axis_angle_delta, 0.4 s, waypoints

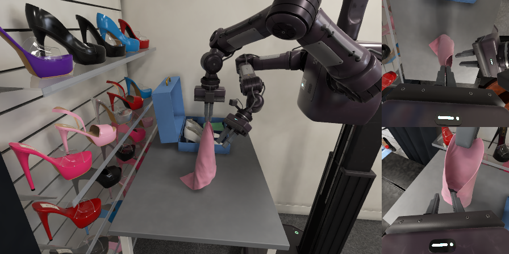R 438 105 206, 55 44 -70, 63 -78 0, 30. L 500 109 310, 0 0 -100, -100 -10 0, 2. Base. Camera 436 890 629, 15 -90 -42, -98 -18 2

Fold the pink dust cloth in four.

right position: 2.9 2.3 -1.1; rotation: 0.57 -0.51 0.64 0.1
left position: 0.0 0.0 0.0; rotation: 0.88 0.10 0.47 0.1; gripper: 0.0
base: 0.0 0.0 0.0
